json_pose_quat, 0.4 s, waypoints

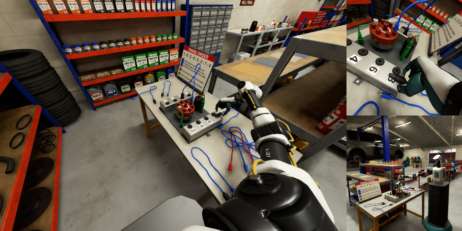R 440 -634 106, -2 22 -97, 100 9 0, 23, tips 15 20 125, 15 73 125, 6 44 74, -10 40 66, -21 39 59. Base. Head -30 42. Camera 76 -48 651, 62 -37 -69, -50 -87 1
{"arm": {"position": [0.440, -0.634, 0.106], "rotation": [0.084, -0.669, -0.735, -0.075], "gripper": 0.023, "thumb": [0.015, 0.020, 0.125], "index": [0.015, 0.073, 0.125], "middle": [0.006, 0.044, 0.074], "ring": [-0.010, 0.040, 0.066], "little": [-0.021, 0.039, 0.059]}, "base": [0.000, 0.000, 0.000], "head": [-0.523, 0.735]}

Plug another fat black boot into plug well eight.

{"arm": {"position": [0.441, -0.631, 0.091], "rotation": [0.084, -0.668, -0.735, -0.076], "thumb": [0.015, 0.020, 0.124]}}
